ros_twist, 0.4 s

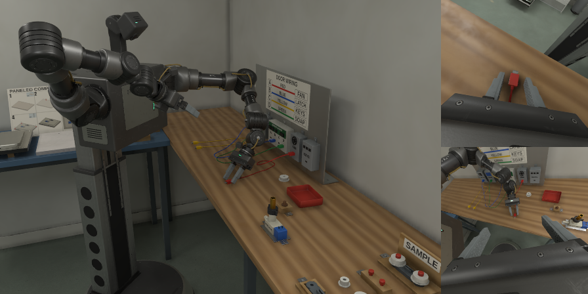R 375 -85 1209, 22 76 -61, 95 -31 -5, 110. L 419 194 838, -30 -64 -71, -91 42 0, 42. Base. Camera 1073 -1231 1568, -41 84 -35, 90 43 -2

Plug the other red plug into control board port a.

right_twist: {linear: {x: 0.000, y: 0.000, z: 0.000}, angular: {x: 0.00, y: 0.00, z: 0.00}}
right_gripper: {position: 0.110}
left_twist: {linear: {x: -0.001, y: -0.001, z: -0.002}, angular: {x: 0.00, y: 0.00, z: 0.00}}
left_gripper: {position: 0.002}
cmd_vel: {linear: {x: 0.000, y: 0.000}, angular: {z: 0.000}}
